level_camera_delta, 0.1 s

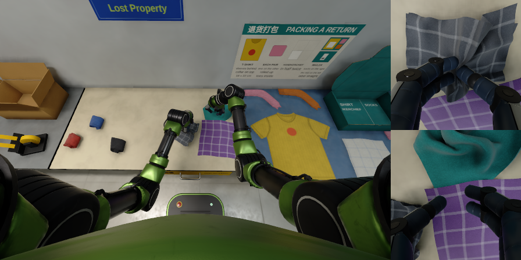R 117 783 538, 2 98 17, 99 0 -13, 23, tips 0 -20 145, 12 19 147, -12 20 147. L -50 832 448, 0 100 0, 48 0 88, 0, tips 0 9 145, 12 -5 146, -12 -8 146. Base. Head 0 62. Camera 1694, 0 88 47, 100 0 0

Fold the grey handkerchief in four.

R500500500500500500501t500500500i500500500m500501500 L500497500t500471481i500523487m500523487 B500500500 E501500
